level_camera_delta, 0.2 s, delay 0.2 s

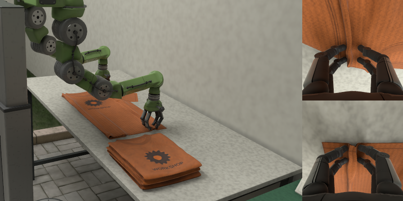R 63 758 1721, 0 100 1, -83 1 -55, 24, tips 18 -19 146, 18 21 146, -18 20 146, -18 -21 147. L -258 759 2216, 0 100 0, -84 0 -55, 27, tips 19 19 146, 18 -24 146, -18 -22 146, -18 20 146. Base. Camera 775, 3 34 94, 100 -8 0

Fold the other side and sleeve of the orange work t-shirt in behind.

R495503496500500500489t500506500i500495500m500494500r500508500 L494502496500500500486t500492501i500508501m500508501r500494501
